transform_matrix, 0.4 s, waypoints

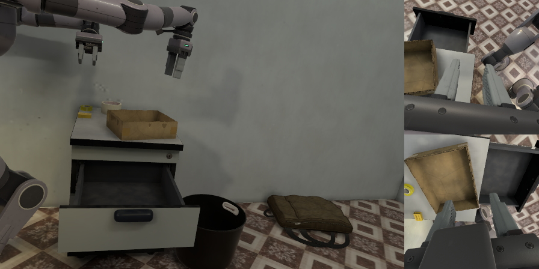R 561 -409 796, -11 7 -99, -48 -88 -1, 56. L 428 -115 794, -54 -54 -65, -70 71 -1, 37. Camera -442 -1062 919, 86 43 -27, 48 -87 15
right matrix: 0.872 -0.478 -0.107 0.561 -0.473 -0.878 0.068 -0.409 -0.126 -0.009 -0.992 0.796; gripper: 0.056
left matrix: -0.464 -0.700 -0.542 0.428 -0.449 0.714 -0.538 -0.115 0.764 -0.006 -0.645 0.794; gripper: 0.037

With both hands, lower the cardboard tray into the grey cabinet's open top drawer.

right matrix: 0.872 -0.477 -0.109 0.561 -0.473 -0.879 0.068 -0.409 -0.128 -0.008 -0.992 0.694
left matrix: -0.464 -0.700 -0.542 0.428 -0.448 0.714 -0.538 -0.115 0.764 -0.007 -0.645 0.692
